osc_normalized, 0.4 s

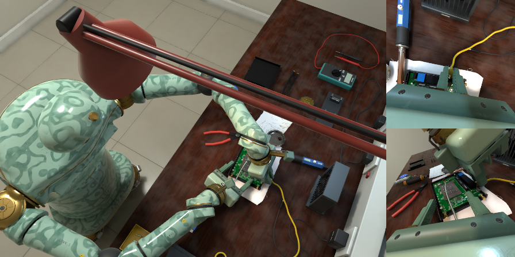R 685 234 25, 22 91 -36, 97 -23 0, 75. L 776 264 29, 43 1 -90, 4 -100 1, 12. Camera 743 -167 968, -26 43 -87, 86 51 0

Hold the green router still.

[-0.032, -0.006, -0.001, 0.000, 0.000, 0.000, -0.34, 0.032, 0.000, 0.003, 0.000, 0.000, 0.000, 1.00]
